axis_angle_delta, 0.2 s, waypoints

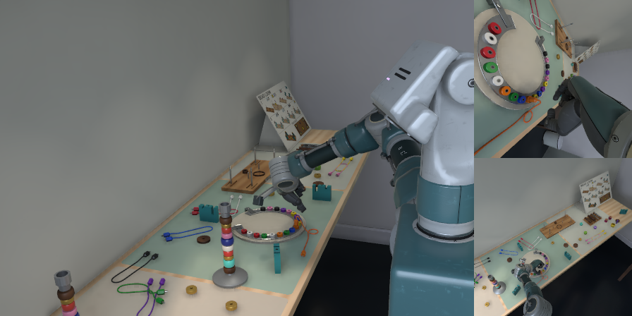R 428 -683 81, -43 -37 -82, 65 -76 1, 10, tips 17 29 106, 17 65 108, 6 43 74, -10 40 66, -21 39 60. Base. Camera 84 620 699, 36 -88 -32, -93 -36 -6

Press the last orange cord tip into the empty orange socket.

position: -0.4 0.5 0.0; rotation: 0.64 -0.76 0.00 10.2; gripper: 1.0; thumb: 0.0 -0.1 0.0; index: 0.0 -0.1 0.0; middle: 0.0 0.0 0.0; ring: 0.0 0.0 0.0; little: 0.0 0.1 0.0
